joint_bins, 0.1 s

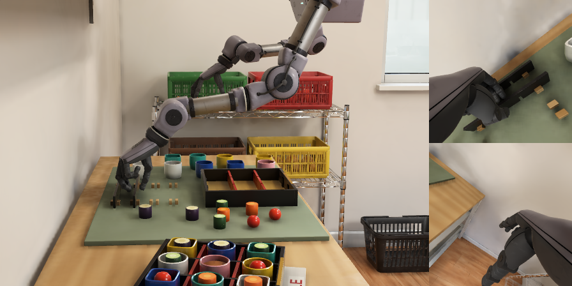R joints -35 45 130 16 -54 34, 340 -380 190, 0 0 -100, 100 0 0, 96, tips 15 -12 123, 26 105 124, 5 106 125, -16 106 122, -40 102 103. L joints 20 7 62 9 -45 -4, 585 331 41, 0 0 -100, -100 0 0, 20, tips 16 -29 124, 22 -64 126, 5 -64 126, -11 -40 66, -27 -38 60. Torso joints 732. Base. Camera 482 1916 478, -7 -98 -20, -100 7 0

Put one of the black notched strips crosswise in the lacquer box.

128 128 128 128 128 128 255 128 128 128 128 128 128 128 128 128 128 128 128 128 128 128 128 128 128 128 128 128 24 129 120 129 127 133 128 128 133 129 128 128 128 128 128 128 128 128 128 128
